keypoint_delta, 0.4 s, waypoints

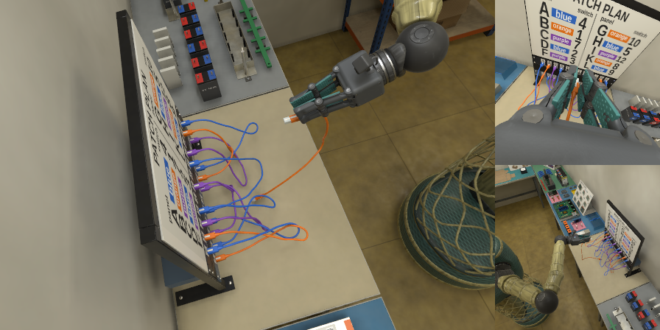R 50 532 399, -91 35 -24, -26 0 97, 12. Base. Camera 1757, -10 88 46, 99 12 0

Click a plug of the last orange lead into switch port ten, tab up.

R528447472496500512503500488 B500500500
